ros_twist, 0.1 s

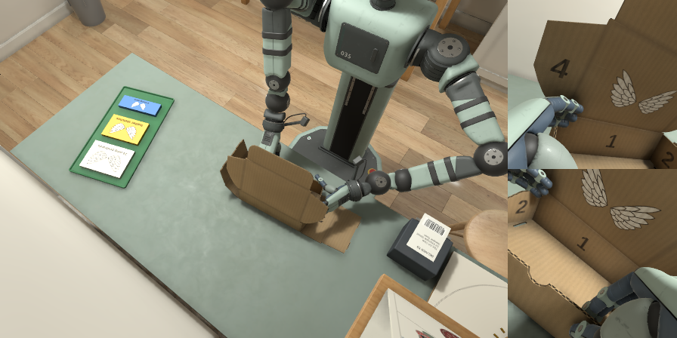R 477 -55 900, 3 25 -97, 100 6 4, 0, tips 14 32 104, 17 41 104, 7 42 104, -11 42 102. L 516 84 923, 21 -94 -27, -97 -18 -13, 81, tips 14 26 94, 18 -104 95, 4 -105 96, -8 -105 92. Base. Camera 952 234 1878, -38 -30 -88, -58 82 -3

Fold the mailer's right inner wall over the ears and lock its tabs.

right_twist: {linear: {x: 0.000, y: 0.000, z: 0.000}, angular: {x: 0.00, y: 0.00, z: 0.00}}
right_gripper: {position: 0.000}
right_thumb: {thumb_x: 0.000, thumb_y: 0.000, thumb_z: 0.000}
right_index: {index_x: 0.000, index_y: 0.000, index_z: 0.000}
right_middle: {middle_x: 0.000, middle_y: 0.000, middle_z: 0.000}
right_ring: {ring_x: 0.000, ring_y: 0.000, ring_z: 0.000}
left_twist: {linear: {x: 0.005, y: 0.000, z: 0.008}, angular: {x: -0.04, y: 0.16, z: 0.00}}
left_gripper: {position: 0.081}
left_thumb: {thumb_x: 0.000, thumb_y: 0.000, thumb_z: 0.000}
left_index: {index_x: 0.000, index_y: 0.000, index_z: 0.000}
left_middle: {middle_x: 0.000, middle_y: 0.000, middle_z: 0.000}
left_ring: {ring_x: -0.013, ring_y: -0.001, ring_z: -0.001}
cmd_vel: {linear: {x: 0.000, y: 0.000}, angular: {z: 0.00}}
